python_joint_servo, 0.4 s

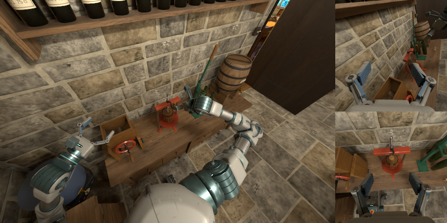R joints 33 74 -5 138 -115 91 49, 435 -354 1158, 70 -2 -71, -3 -100 0, 87. L joints 42 35 -14 142 -120 64 -7, 427 77 1275, 62 -78 -7, -72 -54 -43, 96. Torso joints 401. Base. Camera 63 -39 1698, 54 -31 -79, -50 -87 0
right.servo_j([0.572, 1.290, -0.096, 2.415, -2.014, 1.582, 0.848])
right.gripper.move(0.087)
left.servo_j([0.736, 0.607, -0.238, 2.482, -2.099, 1.121, -0.116])
left.gripper.move(0.096)
torso.move(0.401)
base.move(0.000, 0.000, 0.000)

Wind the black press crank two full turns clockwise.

finish()
